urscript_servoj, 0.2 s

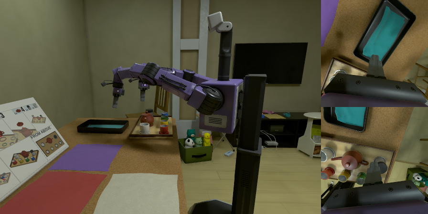R joints 108 5 84 53 -36 -115 -142, 601 -9 178, 4 4 -100, 74 -67 0, 0. L joints 119 14 50 51 -29 -96 -80, 675 195 162, 16 11 -98, 69 -72 3, 0. Torso joints 677. Base. Camera -134 1045 410, 48 -85 -22, -87 -49 -1
servoj([1.8767, 0.0953, 1.4657, 0.9291, -0.6237, -1.9985, -2.4771]) # right
rq_move(255) # right
servoj([2.0689, 0.2499, 0.8789, 0.8934, -0.5139, -1.6800, -1.3989]) # left
rq_move(255) # left
set_torso([0.677])
set_base([0.000, 0.000, 0.0000])

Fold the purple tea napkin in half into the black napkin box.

servoj([1.8786, 0.0961, 1.4615, 0.9276, -0.6183, -2.0079, -2.4771]) # right
servoj([2.0870, 0.2409, 0.8945, 0.8800, -0.3550, -1.8106, -1.2923]) # left
set_base([0.000, 0.000, -0.0006])
